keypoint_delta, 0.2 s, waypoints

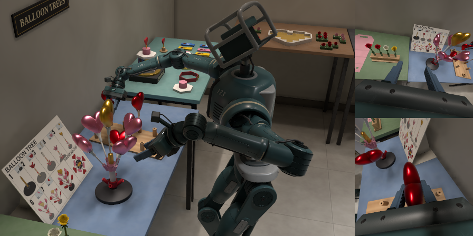R -334 1021 1792, -30 67 -68, -92 0 40, 37. L -99 734 1039, -72 62 30, 39 0 92, 57. Base. Camera 1217, 0 51 86, 100 -1 0

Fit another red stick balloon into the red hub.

R500477500496499502504499498 L500500500
